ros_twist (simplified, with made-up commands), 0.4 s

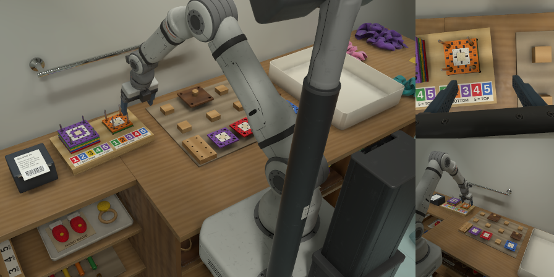R 707 98 123, 33 2 -95, 5 -100 0, 90. Base. Camera -419 578 994, 63 -43 -64, -55 -83 2

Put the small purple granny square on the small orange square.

twist: {linear: {x: -0.168, y: -0.181, z: -0.003}, angular: {x: -0.01, y: 0.23, z: -0.03}}
gripper: {position: 0.090}
cmd_vel: {linear: {x: 0.000, y: 0.000}, angular: {z: 0.000}}
